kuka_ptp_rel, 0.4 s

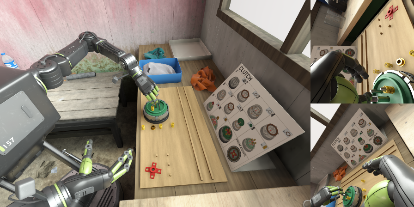R joints 34 23 -24 123 65 -62 87, 430 28 1078, -19 97 -11, 96 16 -24, 96, tips 15 -12 123, 21 106 124, 4 106 125, -13 107 122, -28 104 102. L joints 77 98 -83 121 86 -35 -29, 425 397 944, 37 20 -91, -68 72 -12, 25, tips 15 -27 124, 23 -67 125, 6 -67 125, -10 -40 66, -21 -39 60. Torso joints 381. Base. Camera 648 -151 1477, -26 68 -69, 95 32 -4

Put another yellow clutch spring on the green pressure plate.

R: PTP_REL {A1 0.00, A2 -0.01, A3 -0.01, A4 0.09, A5 -0.06, A6 -0.03, A7 0.08}
L: PTP_REL {A1 -2.53, A2 -15.53, A3 0.96, A4 -6.14, A5 -26.80, A6 -5.36, A7 31.38}
L: GRIP(26.4)
